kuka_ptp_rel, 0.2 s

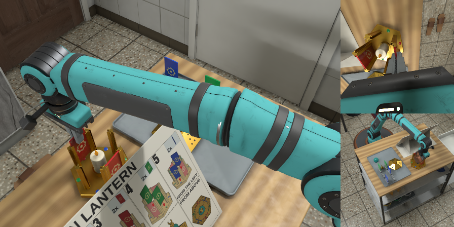R joints -30 25 71 0 85 96, 790 422 927, 0 0 -100, 91 40 0, 3. Base. Camera 259 492 1581, 54 -35 -77, -56 -83 -2

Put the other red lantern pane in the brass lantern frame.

PTP_REL {A1 -0.01, A2 -0.09, A3 0.88, A4 0.00, A5 -0.79, A6 0.02}
GRIP(0.0)
